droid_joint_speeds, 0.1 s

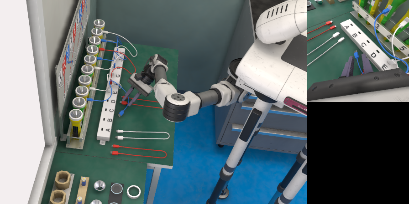R joints -74 103 102 131 122 100 29, 647 211 851, 22 66 -72, 96 -4 27, 24. Torso joints 561. Base. Camera 24 1297 2285, 28 -60 -75, -84 -53 12

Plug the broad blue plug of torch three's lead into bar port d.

[0.18, 0.17, 0.36, -0.05, -0.01, -0.21, -0.40, 0.78, 0.000, 0.000, 0.000, 0.00]
